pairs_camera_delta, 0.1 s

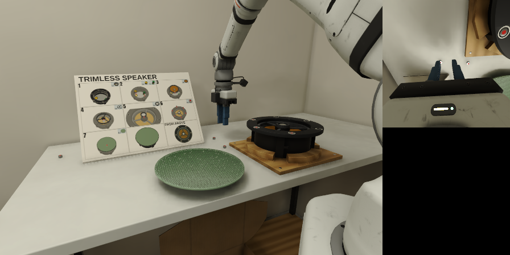R 124 -25 809, 2 96 26, 40 23 -89, 28. Camera 276, -2 -96 -27

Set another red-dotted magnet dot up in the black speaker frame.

position x=-25 y=+25 z=+17 rotation rx=-0.2 ry=-8.2 rz=-2.3
